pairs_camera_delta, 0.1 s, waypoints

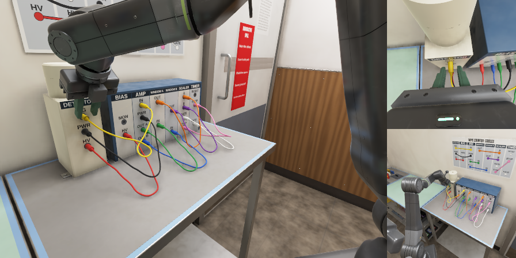R -278 -45 512, -45 63 64, 66 -25 71, 28. Base. Camera 345, 3 -93 -36

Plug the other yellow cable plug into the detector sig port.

position x=+30 y=-29 z=-9 rotation rx=+0.0 ry=+0.0 rz=-0.1 grip=+11 | base forward=+0 left=+0 turn_left=+0.0
